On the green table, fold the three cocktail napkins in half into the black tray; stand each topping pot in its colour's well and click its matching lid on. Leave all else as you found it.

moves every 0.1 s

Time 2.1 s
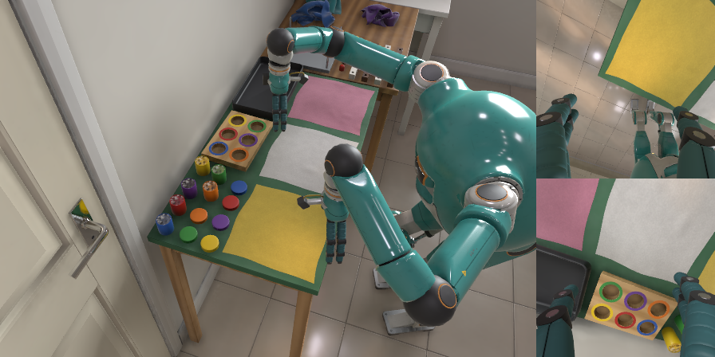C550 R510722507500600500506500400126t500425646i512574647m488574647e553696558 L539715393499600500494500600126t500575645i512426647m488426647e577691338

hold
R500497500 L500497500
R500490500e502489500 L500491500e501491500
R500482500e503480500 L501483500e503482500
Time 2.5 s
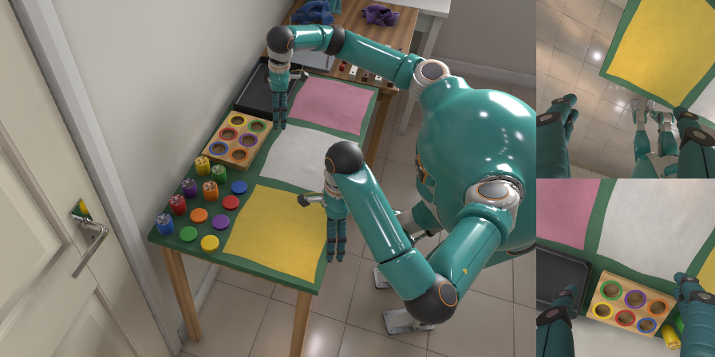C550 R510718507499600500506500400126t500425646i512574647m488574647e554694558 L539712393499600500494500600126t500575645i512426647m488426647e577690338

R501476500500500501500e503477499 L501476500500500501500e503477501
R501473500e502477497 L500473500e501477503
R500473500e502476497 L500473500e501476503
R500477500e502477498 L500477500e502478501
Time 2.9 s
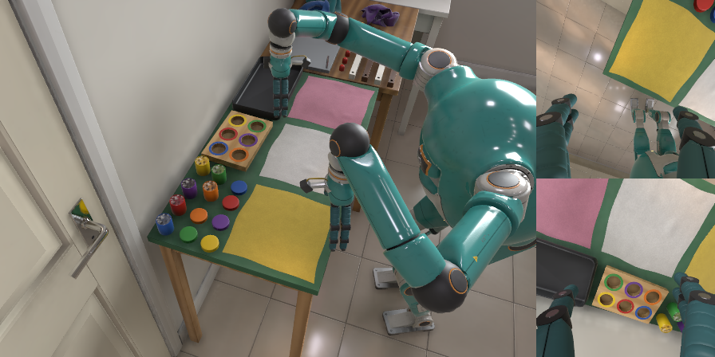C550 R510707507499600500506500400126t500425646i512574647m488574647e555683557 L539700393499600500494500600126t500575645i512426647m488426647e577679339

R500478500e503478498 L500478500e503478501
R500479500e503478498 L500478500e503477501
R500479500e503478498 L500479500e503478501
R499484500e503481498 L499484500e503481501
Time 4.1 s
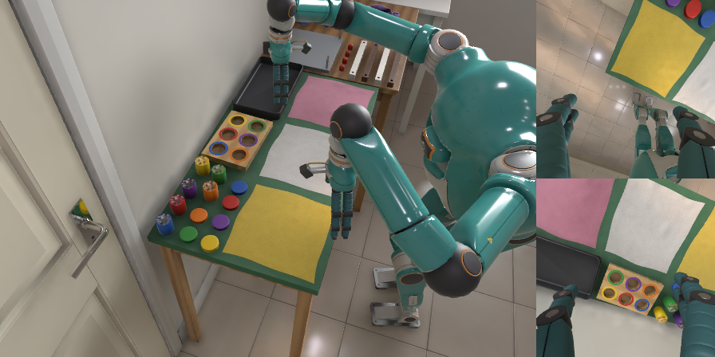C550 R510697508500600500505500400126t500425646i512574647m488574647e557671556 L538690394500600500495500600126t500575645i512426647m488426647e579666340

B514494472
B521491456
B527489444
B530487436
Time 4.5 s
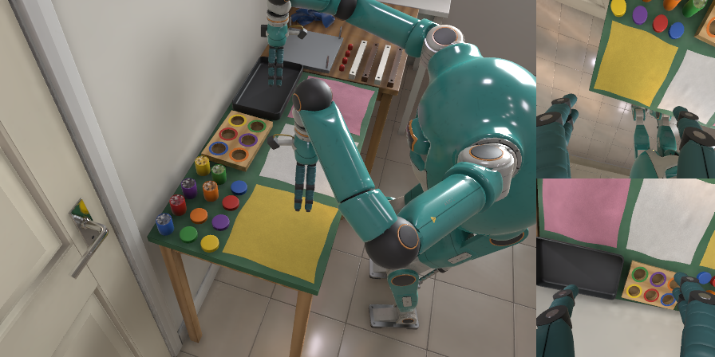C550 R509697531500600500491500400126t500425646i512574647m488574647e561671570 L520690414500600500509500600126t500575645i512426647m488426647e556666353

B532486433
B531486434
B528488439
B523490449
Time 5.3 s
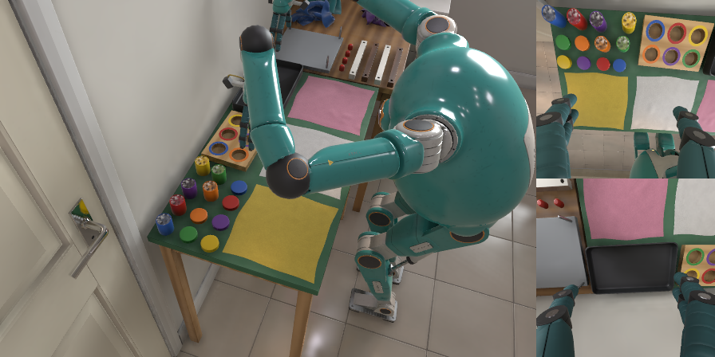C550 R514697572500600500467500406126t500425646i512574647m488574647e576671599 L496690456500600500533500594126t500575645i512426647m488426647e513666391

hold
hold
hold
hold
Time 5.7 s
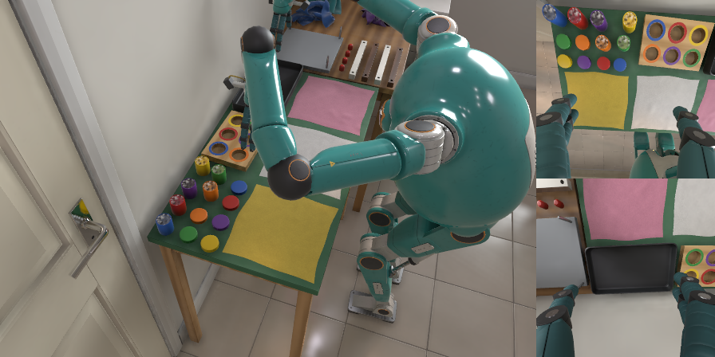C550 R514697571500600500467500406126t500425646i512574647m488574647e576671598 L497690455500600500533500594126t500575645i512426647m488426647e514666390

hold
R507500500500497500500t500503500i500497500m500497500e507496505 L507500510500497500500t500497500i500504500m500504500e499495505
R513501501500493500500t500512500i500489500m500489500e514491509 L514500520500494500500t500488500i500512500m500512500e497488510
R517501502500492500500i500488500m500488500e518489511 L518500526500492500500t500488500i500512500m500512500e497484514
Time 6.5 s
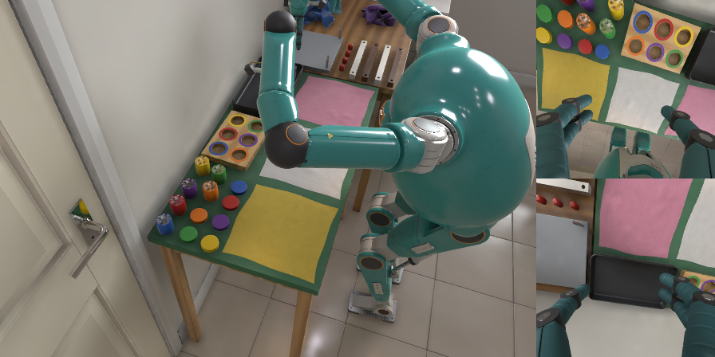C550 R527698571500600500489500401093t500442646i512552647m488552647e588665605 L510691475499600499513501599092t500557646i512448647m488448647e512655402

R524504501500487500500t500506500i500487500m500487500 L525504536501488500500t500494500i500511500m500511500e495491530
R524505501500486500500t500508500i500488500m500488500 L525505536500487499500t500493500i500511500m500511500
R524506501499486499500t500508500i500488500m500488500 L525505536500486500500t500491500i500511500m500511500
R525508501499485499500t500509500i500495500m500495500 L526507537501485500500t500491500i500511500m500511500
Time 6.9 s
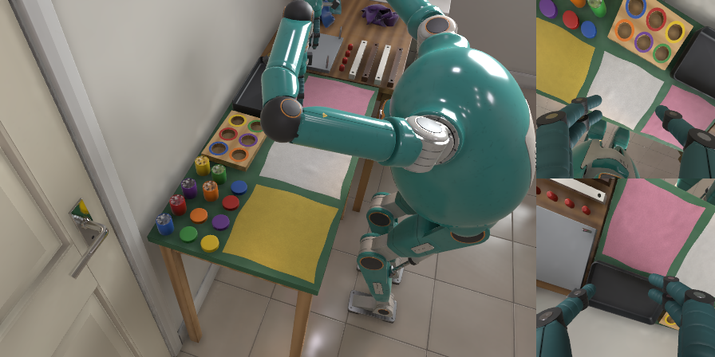C550 R538700572500600500511500401069t500451646i512538647m488538647e597665609 L521694491499600499492501600070t500549646i512461647m488461647e510652417

R525509501500484500500t500509500i500495500m500495500 L526509537501485500500t500491500i500505500m500505500
R524509501500484500500t500509500i500496500m500496500 L525510536500485500500t500491500i500504500m500504500
R523510500500484500500t500510500 L525511535500485500500t500491500
R522511500499483500500t500508499i500493499m500493499 L524511534501484500500t500497499i500505499m500505499
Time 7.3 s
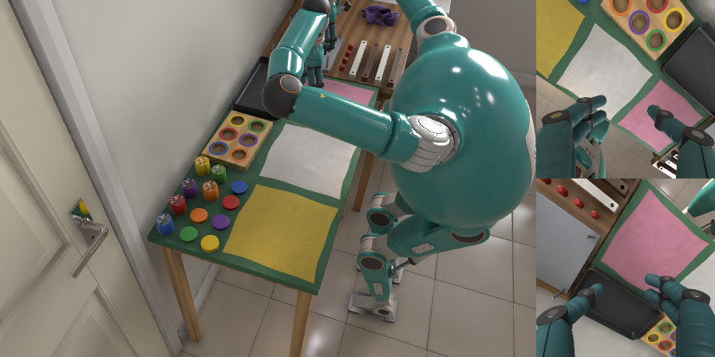C550 R548705572499600501535501406054t500463646i512534647m488534647e607665612 L533698506499600499469500595055t500538646i512466647m488466647e510651434

R522512501499483500500t500502500i500499500m500499500 L522513532501484499500t500487497i500512497m500512497
R521514501500483500500t500507499i500495499m500495499 L521514531501484499500t500496499i500503499m500503499e508497531
R519514501500482500500t500501500i500502500m500502500 L520515529500484500500i500496501m500496501e509498530
R517515501500482499500 L519516526500483500500t500503501
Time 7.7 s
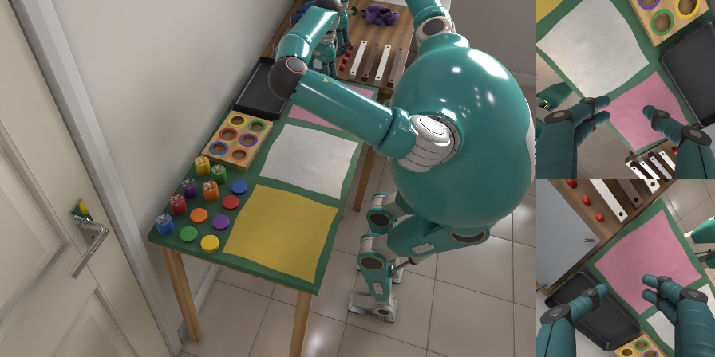C550 R557711572500600500559501419046t500467645i512531646m488531646e617664614 L542705519500600499447500585046t500533645i512469646m488469646e514650449

R515516500500483499500i500503501m500503501 L517517524500483500500
R513516500500483500500 L515518521500484500500
R512516501499483500500 L514518519501484500500
R511516500499483500500 L512519517501484500500
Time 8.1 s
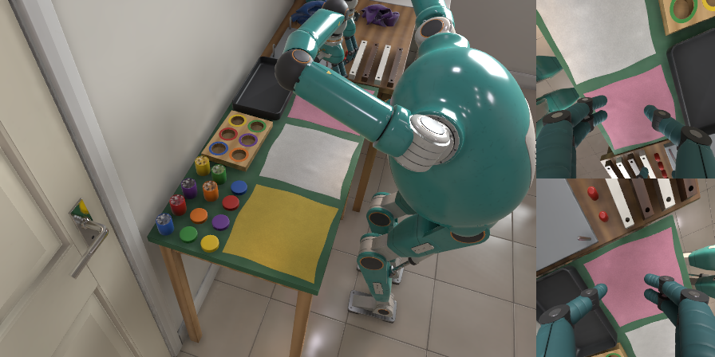C550 R563718572500600500578500437050t500466645i512533647m488533647e624663614 L548713529500600500427500568050t500534645i512467647m488467647e518653459

R509516500500483500500 L510519514500484500500
R506516500500484500500 L508519511500485500500
R504516500500485500500 L507519510500486500500
R503515500500485500500 L505519507500486500500
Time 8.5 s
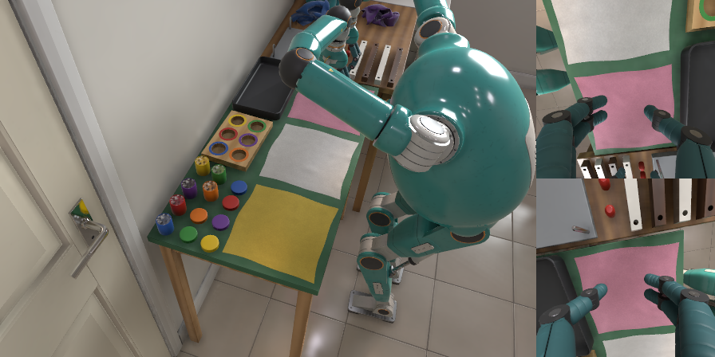C550 R565725572500600500591500458050t500466645i512533647m488533647e627663614 L552721533500600499413500550050t500534645i512467647m488467647e520656466

R502515500500487500500 L504518505501486500500
R501516500500493501500 L502518503500487500500
R500517500 L502518502500489500500
R500517500500500500500 L501519501500494500500
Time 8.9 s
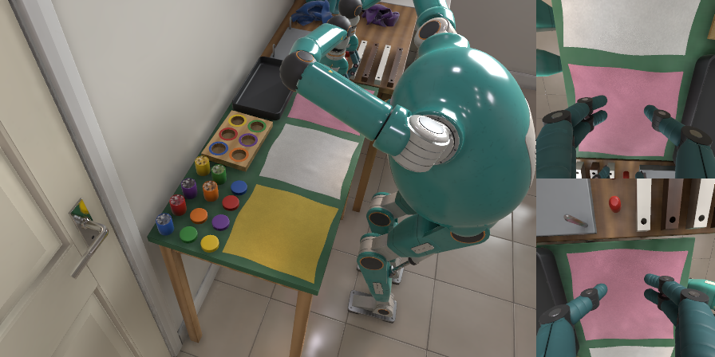C550 R566733573500600500594500467050t500466645i512533647m488533647e627665615 L553729535500600500406500533050t500534645i512467647m488467647e521660468

R500517500 L500521500
R500517500 L500522500
R500516499 L501523499
R500515500 L501521500
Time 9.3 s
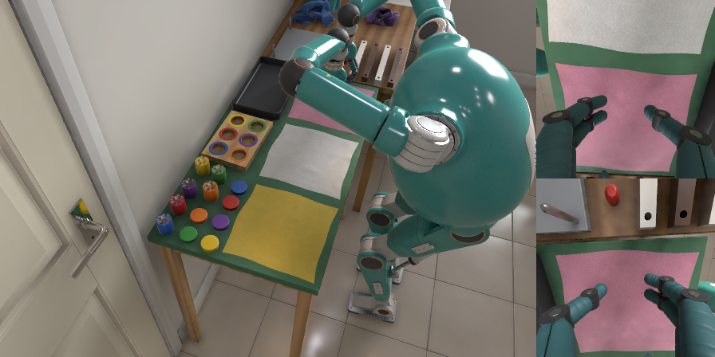C550 R566740572500600500594500467050t500466645i512533647m488533647e626668615 L553739535500600500406500533050t500534645i512467647m488467647e520665469

R500512500 L500518500
R500507500 L500510500
hold
hold
hold
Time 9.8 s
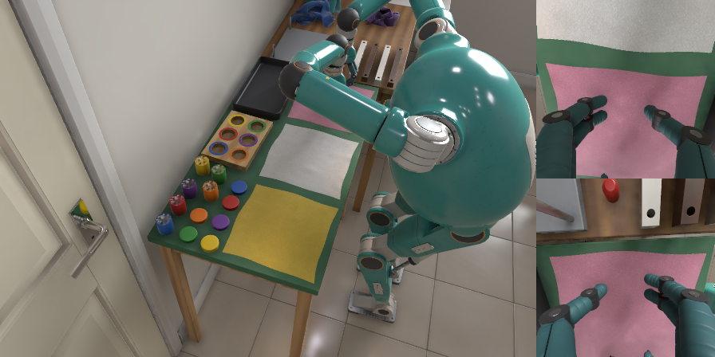C550 R566743572500600500594500467050t500466645i512533647m488533647e625670615 L553743535500600500406500533050t500534645i512467647m488467647e520668470

R500503500e500496500 L499503500
R501506500e499499500 L499507500e499502499
R501508499 L498509499e500502500
R501509500 L499509500
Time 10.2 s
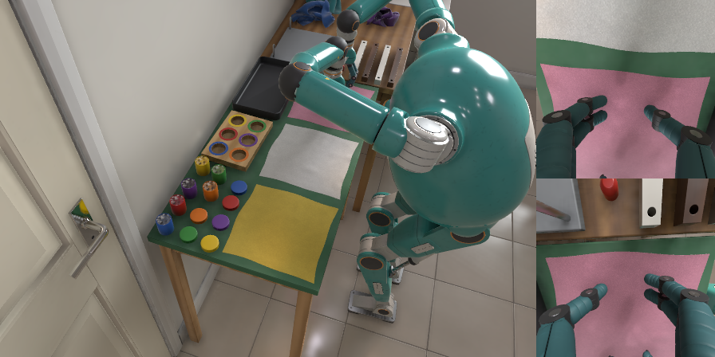C550 R566745572500600500594500467050t500466645i512533647m488533647e625670615 L552745535500600500406500533050t500534645i512467647m488467647e520669470

R500509500 L500510500
R500507500 L499508500
R500505500 L499506499
R501504500 L500504499
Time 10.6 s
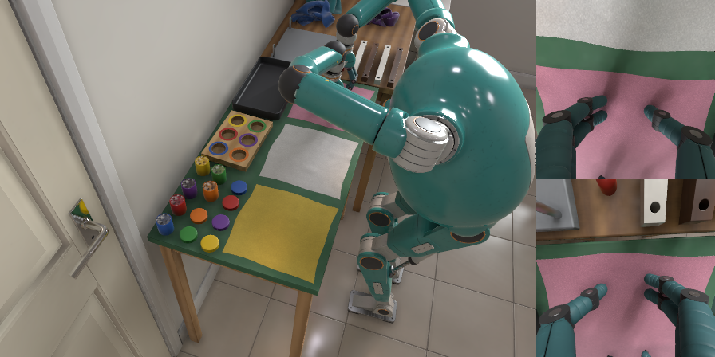C550 R566748572500600500594500467050t500466645i512533647m488533647e624672615 L552749535500600500406500533050t500534645i512467647m488467647e520671470

R500503500 L500504500
R500502500 L499504500
R500502500 L499505500
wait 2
Rt500508501i500492500m500491500 L500504499t500492500i500508500m500508500
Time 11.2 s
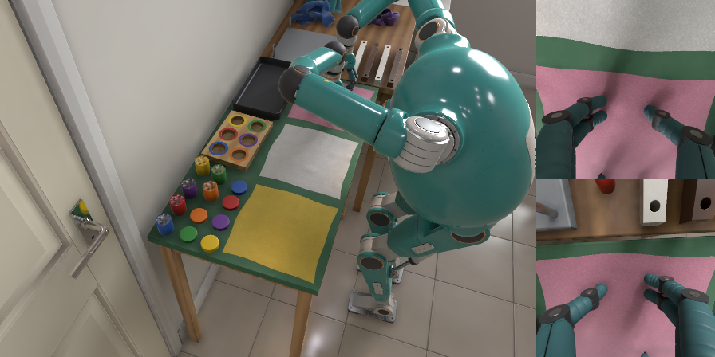C550 R566749572500600500594500467049t500467645i512533647m488533647e624672616 L552749535500600500406500533050t500534645i512467646m488467647e520671470

Rt500511500i500488500m500488500 L500503499t500489500i500512500m500512500
Rt500511500i500488500m500488500 L499503500500500500500t500488500i500512500m500512500
Rt500514496i500490497m500491497 Lt500494499i500507499m500506499
Rt500525490i500479493m500482493 Lt500482493i500519495m500515495
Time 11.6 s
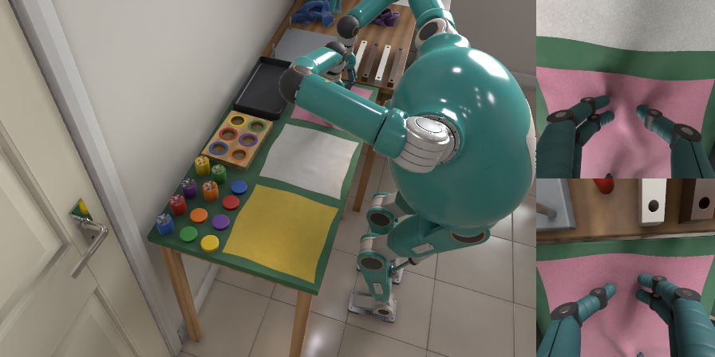C550 R567749572500600500594500467022t500481644i512521645m488519645e624672616 L552749534501600500406501533031t500522645i512471647m488478646e520671470

Rt500531484i500473489m500476490 Lt500471486i500530490m500523491
Rt500522489i500481493m500481493 L498502500t500473486i500529490m500522491
Rt500482509i500512506m500512506 Lt500485493i500517494m500514495
Lt500494499i500509498m500507499
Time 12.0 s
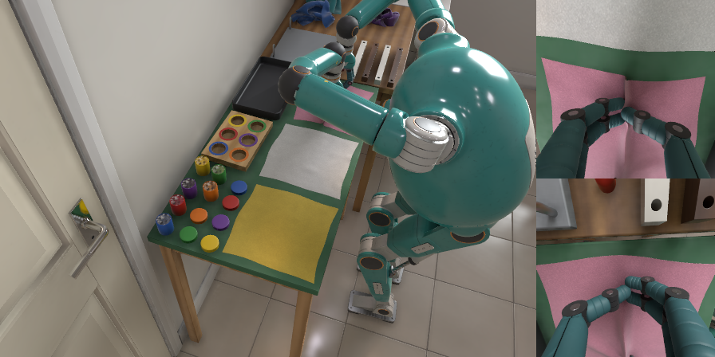C550 R566749572500600500594500467002t500492641i512511644m488511644e624672616 L552749534500600500406500533000t500503637i512491642m488492642e520671470

Rt500481508 Lt500499502i500504500m500503501
Lt500503503i500501501m500500501
Rt500495501i500504501m500505501 Lt500505504i500499502m500498502
Rt500496501i500504501 Lt500506504i500498502
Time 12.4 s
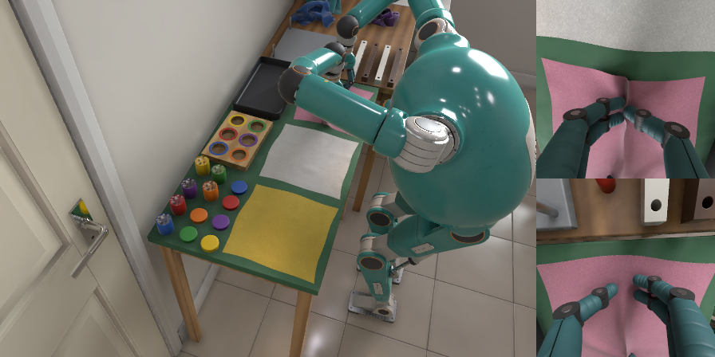C550 R566749572500600500594500467021t500481645i512518646m488518646e624672616 L552749534500600500406500533000t500507642i512491644m488491644e520671470

Rt500496501i500504501m500504501 Lm500497502
Ri500504501m500504501 Lt500503502
Rt500494501i500507501m500506501 Lt500503502i500497502
R500499500t500484501i500517501m500516501
R500497499t500480500i500521500m500520500 Lm500498501
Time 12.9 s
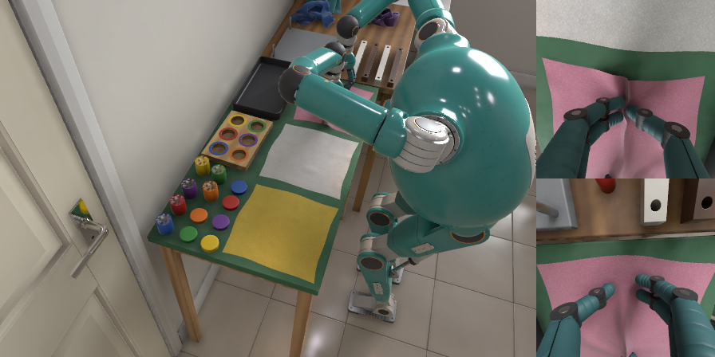C550 R566749572500600500594500467034t500474646i512525647m488525647e624672616 L552749534500600500406500533002t500510644i512490645m488490645e520671470

R499496499t500487500i500515500m500514500
R499495498t500498500i500502500m500503500
R499496498t500504500i500496500m500497500
R500498498
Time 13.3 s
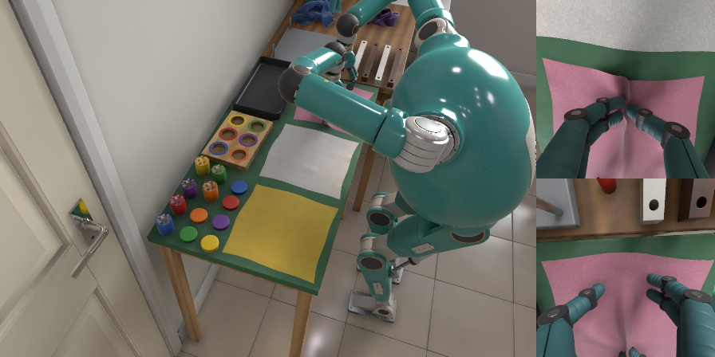C550 R566747572500600500594500467055t500463646i512536647m488536647e624672615 L552749535500600500406500533003t500510644i512490645m488489645e520671470

R500499498
hold
R499501499m500499500
R499502500
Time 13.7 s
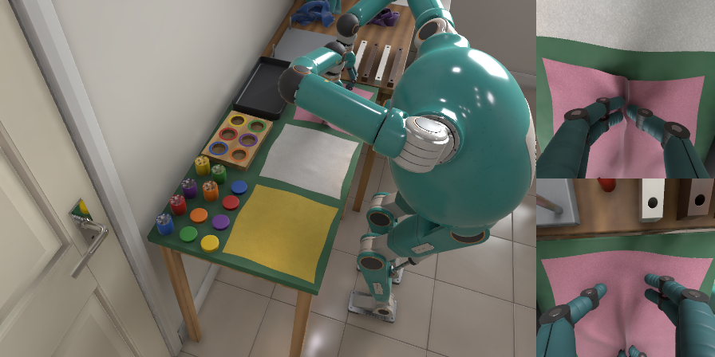C550 R566747571500600500594500467051t500465646i512534647m488534647e623672616 L552749535500600500406500533003t500510644i512490645m488489646e520671470

R500504500
R501505500 Lt500503501
R500505500
R500504500
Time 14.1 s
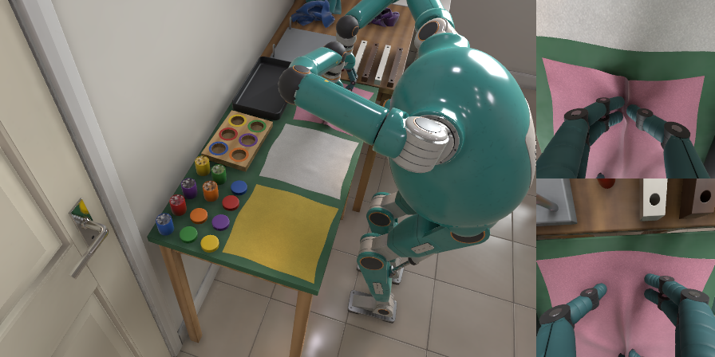C550 R566749571500600500594500467051t500465646i512534647m488533647e623673616 L552749535500600500406500533003t500510644i512490646m488489646e520671470

R500504501
R500505501
hold
Rm500499500
Rt500501500i500499500
hold
Rt500503500i500497500m500497500 Lt500500501i500499501m500500501
Rt500505500i500495500m500495500 Lt500492497i500506498m500507498
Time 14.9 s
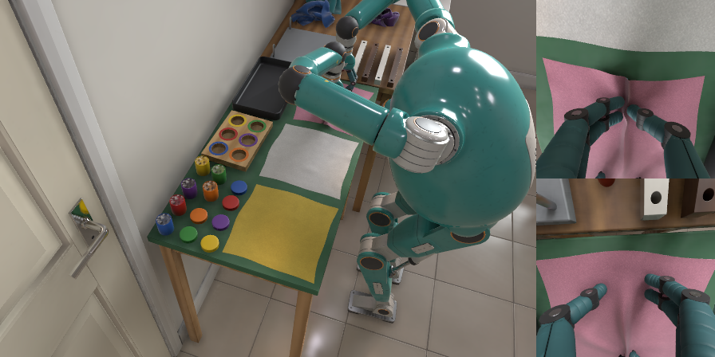C550 R566749571500600500594500467051t500466645i512534646m488534646e623673616 L552749534500600500406500533003t500510644i512490646m488489646e520671470

Lt500481491i500514494m500515494
Rt500501500 Lt500472482i500522488m500523488
Lt500475484i500521489
Rm500495500 Lm500520489
Rt500504500i500498500m500497500
Rt500518496i500488498m500487498
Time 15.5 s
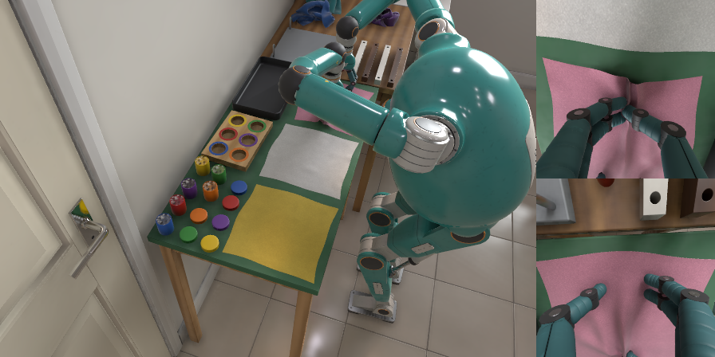C550 R566749571500600500594500467051t500465646i512533646m488533647e623673616 L552749534500600500406500533000t500504642i512494644m488494644e520671470

Rt500530490i500478494m500477494
Rt500534486i500473492m500471491
Rt500524489i500477493m500472491
Rt500514495i500484496m500483495
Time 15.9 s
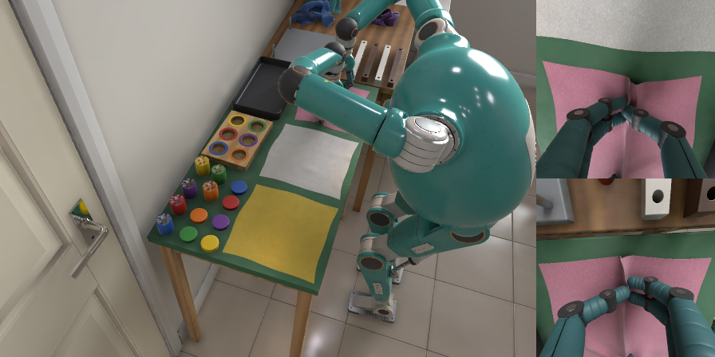C550 R566750571500600500594500467000t500498635i512509640m488508640e623674616 L552749534500600500406500533000t500504642i512494644m488494644e520671470

Rt500484510i500510506m500510506
Rt500496505i500500502m500500502
Rt500509497i500490496m500489496 L500500500
Rt500523488i500483493m500482493
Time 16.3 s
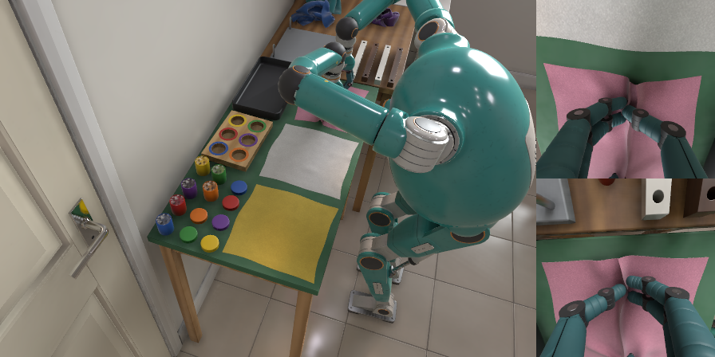C550 R566750571500600500594500467000t500494640i512507642m488508642e623674616 L552749534500600500406500533000t500504642i512494644m488494644e520671470

Rt500520489i500484493m500484493
Ri500484493m500484493
Rt500519488i500483493
Rt500520488i500483492m500484492
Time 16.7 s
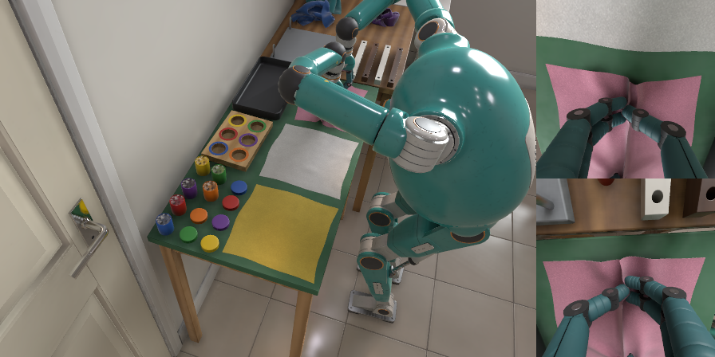C550 R566750571500600500594500467000t500496640i512506643m488506643e623674616 L552749534500600500406500533000t500504642i512494644m488494644e520671470

Rm500484492
Rm500483492
Ri500482492
Rt500521487
Ri500482491
R500500500m500482491 L500499500
R500499500 L500497500
R500496500t500522486i500481491 L499495500
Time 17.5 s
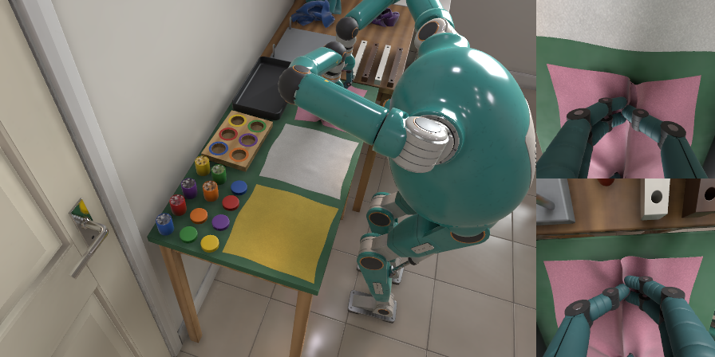C550 R566749571500600500594500467000t500496641i512506644m488505644e623674616 L552748535500600500406500533000t500504642i512494644m488494644e520671470

R500494500 L500494500
R500492501i500481490 L500493500
R500491501m500481490 L500492500
R500490500 L500491500
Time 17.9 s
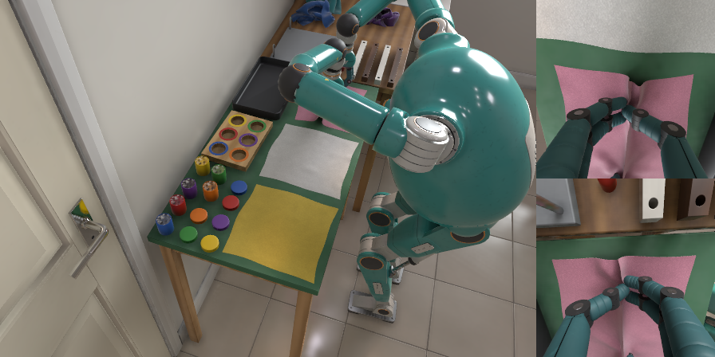C550 R566746571500600500594500467000t500496642i512505644m488505644e624672615 L552745535500600500406500533000t500504642i512494644m488494644e520669469

R499490500 L500490500
R499490500i500481490 L500490500
R500489500t500523485 L499490500
R500491500 L499491500
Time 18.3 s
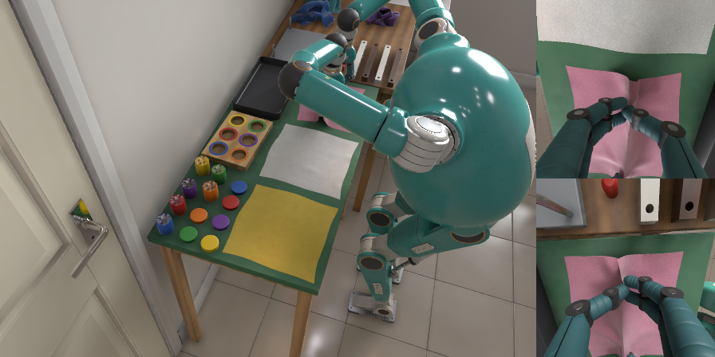C550 R566741571500600500594500467000t500496642i512505644m488505644e624670615 L552741535500600500406500533000t500504642i512494644m488494644e520667469

R500493500 L500493500
R500496501 L500496500
hold
R500500500
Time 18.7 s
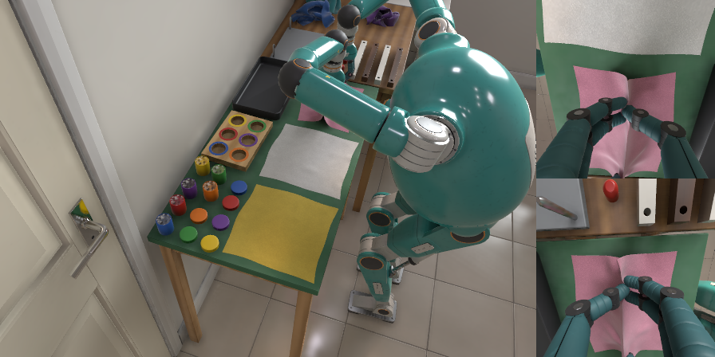C550 R566739571500600500594500467000t500496642i512505644m488505644e625669615 L552739535500600500406500533000t500504642i512494644m488494644e520666469

hold
hold
R500495500 L500496500
R500490500 L500490500
R500486500 L500486500
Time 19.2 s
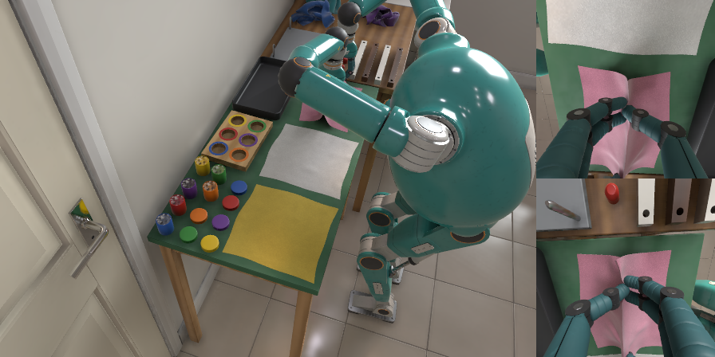C550 R566736571500600500594500467000t500496642i512505644m488505644e625668615 L552736535500600500406500533000t500504642i512494644m488494644e520664468

R500484500 L500484499
R499483501 L500482500
R499482501 L499481500
R500480500 L499481500
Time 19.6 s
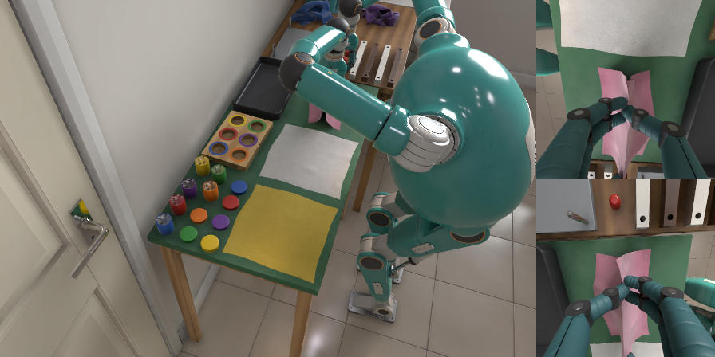C550 R565729571500600500594500467000t500496642i512505644m488505644e626665615 L552728534500600500406500533000t500504642i512494644m488494644e520660468

R500479500 L499480500
R499480501 L498479501
R497479502500500501500 L497479501500499501500
R492478503 L492478502
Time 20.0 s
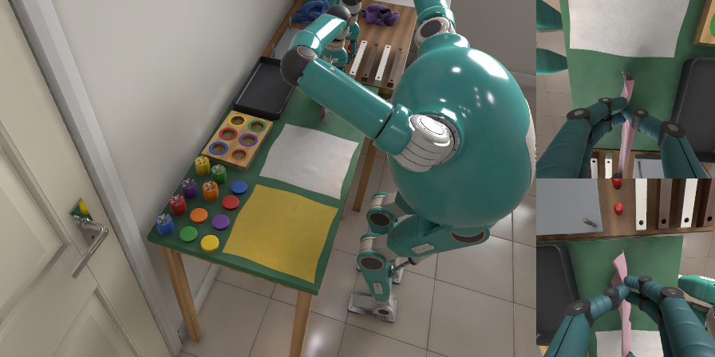C550 R565719572499600500594501467000t500497642i512505644m488505644e627662614 L551719535499600500406499533000t500504642i512494644m488494644e521655467

R488477504501499502500 L487477503501500502500
R482479505 L482479505501500503500
R480481506501500502500 L480482506500500503500
R478487507501501503500 L478488507501500503500
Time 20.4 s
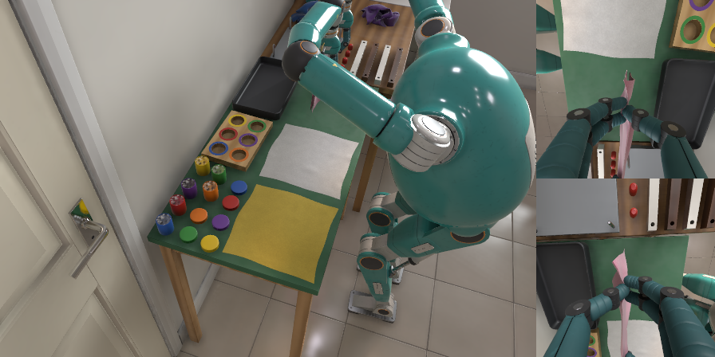C550 R557710574496600501594505467000t500497642i512506644m488505644e621663614 L543710537496600501406495533000t500504642i512494644m488494644e522651466

R478493508501500503500 L478493507501500503500
R477496508501500503500e486503499 L476496507501500503500
R475497509502500504500 L475498508501500504500
R474498509502500504500 L474498509501500504500
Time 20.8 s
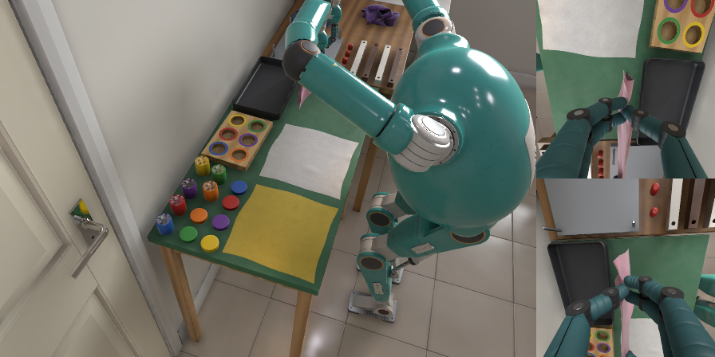C550 R546708577491600503594510468000t500497642i512506644m488505644e615665614 L532708541491600503406490533000t500504642i512494644m488494644e522651466

R473499509502500504500 L473498509502500504500
R473499509501500504500 L472500509502500504500
R473499509501500504500 L473500508501500504500
R474500509502500505500 L474500508501500504500
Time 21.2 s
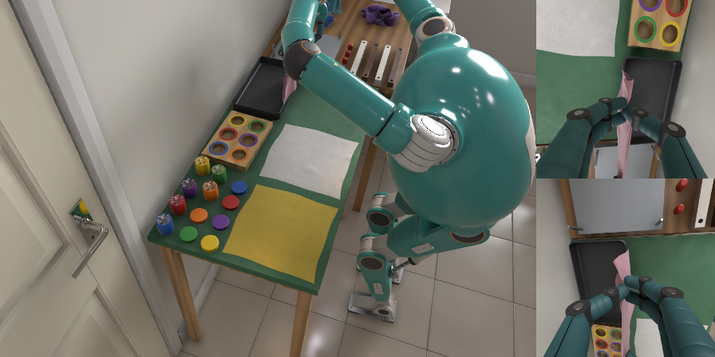C550 R534708582485599505593515468000t500497642i512506644m488505644e607669613 L520708545485599505407485533000t500504642i512494644m488494644e523652467

R475500508502500505500 L475500508502500504500
R476500508502500504500 L476501508502500505500
R477501508501500504500 L477501507501500505500
R479502507501500504500 L478502507501500504500
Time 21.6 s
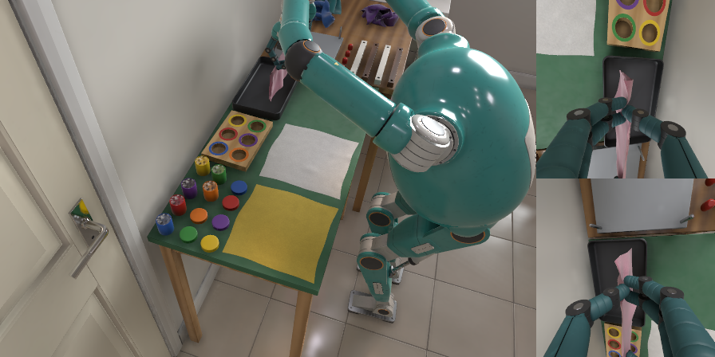C550 R523708585479598507592522468000t500497642i512506644m488505644e601671612 L509708549479598507408478532000t500504642i512494644m488494644e524653470

R480502507502501504500 L480502507502500504500
R480501507502501504500 L481502506502500504500
R482501506501500504500 L481502505501500503500
R484502506501500503500 L483502505501499503500
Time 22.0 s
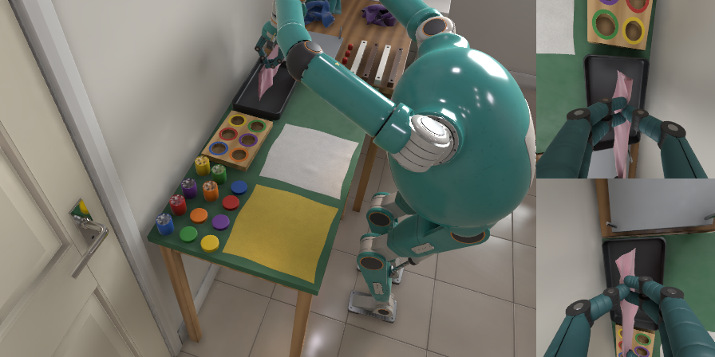C550 R515709588474596509591527468000t500497642i512506644m488505644e597673610 L501709551475596509409473532000t500504642i512494644m488494644e525655472

R485503506501500503500 L485503505501500503500
R486502504501500503500 L486503504501500503500
R489502504501500502500 L488502503
R493501503 L493501502
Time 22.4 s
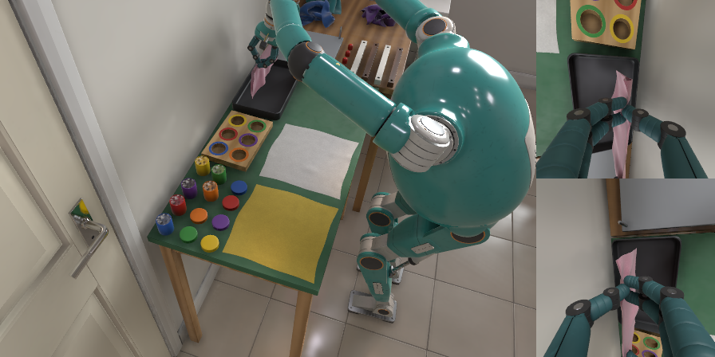C550 R509710590472595510590530469000t500497642i512506644m488505644e594674609 L495709553472595510410470531000t500504642i512494645m488494644e526657474

R497500501500500501500 L498500501500500501500
hold
hold
hold
